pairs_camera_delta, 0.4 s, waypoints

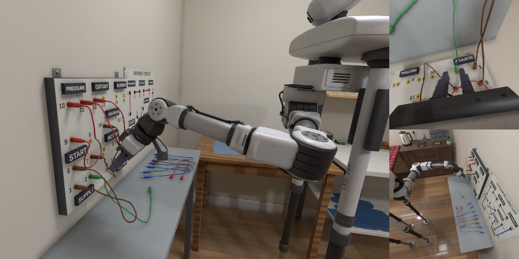R -233 106 640, -67 70 26, -14 23 -96, 26. Base. Camera 1247, 6 -97 -24

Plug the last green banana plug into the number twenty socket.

position x=+111 y=+10 z=-1 rotation rx=-0.4 ry=+4.5 rz=+0.4 | base forward=+0 left=+0 turn_left=+0.0
